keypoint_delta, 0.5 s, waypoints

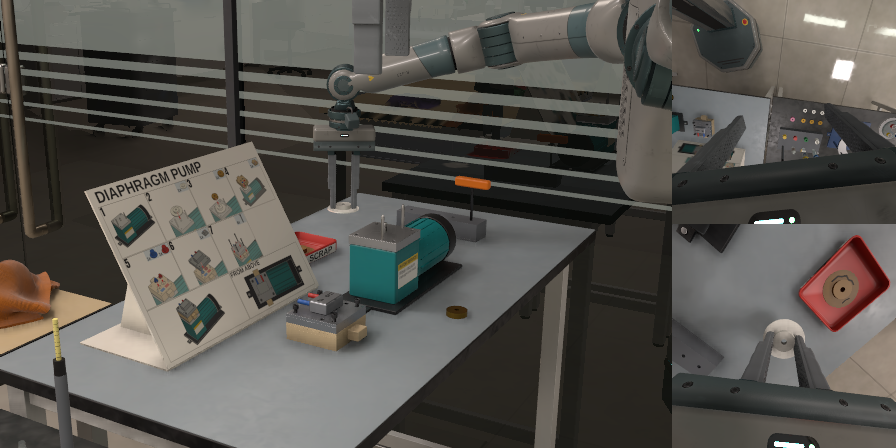R 16 554 1949, -1 100 0, -100 -1 -4, 33. L 46 108 905, 0 100 0, -25 0 -97, 128. Base. Camera 640, 0 30 96, 100 0 0

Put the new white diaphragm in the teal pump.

R531428338484500523519500477 L500500499 B500500500
